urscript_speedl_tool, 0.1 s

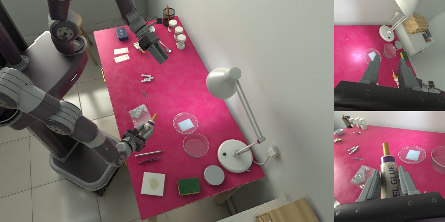R -64 984 503, 50 41 76, 84 -1 -54, 40. L 7 768 741, 63 54 -55, -32 -47 -82, 40. Camera 1113, 3 85 52, 100 -3 0

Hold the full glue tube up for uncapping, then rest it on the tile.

speedl(in_tool([0.055, -0.003, -0.044, 0.49, 0.28, -0.35]), a=5) # right
rq_move(162) # right
speedl(in_tool([-0.105, 0.096, 0.097, -0.51, -0.34, 0.35]), a=5) # left
rq_move(145) # left
